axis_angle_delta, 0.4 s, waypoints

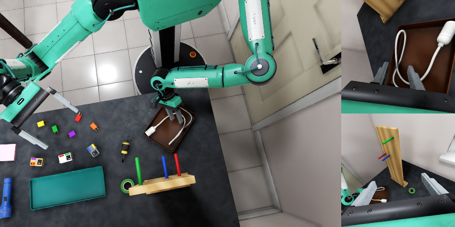R 459 -484 482, 74 51 -45, 58 -81 4, 110. L 462 -141 76, 69 8 -72, -60 -50 -63, 46. Camera 669 -240 1092, -23 8 -97, 34 94 0

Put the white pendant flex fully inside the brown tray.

right position: 0.0 0.0 0.0; rotation: -0.79 -0.60 0.15 0.1
left position: -3.3 -0.4 8.0; rotation: 0.81 0.14 0.56 0.2
